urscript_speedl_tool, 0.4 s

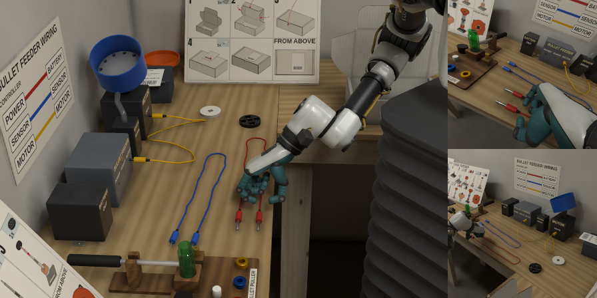R 54 787 1018, -3 94 -34, -100 0 9, 13, tips 17 27 106, 18 67 108, 6 43 74, -10 40 66, -22 39 59. Base. Camera 809, -2 53 85, 100 4 0

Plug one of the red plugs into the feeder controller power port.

speedl(in_tool([0.033, 0.007, 0.045, 0.00, 0.01, 0.00]), a=5)
rq_move(220)
set_thumb([0.000, 0.000, 0.000])
set_index([0.000, 0.000, 0.000])
set_middle([0.000, 0.000, 0.000])
set_ring([0.000, 0.000, 0.000])
set_little([0.000, 0.000, 0.000])
set_base([0.000, 0.000, 0.000])
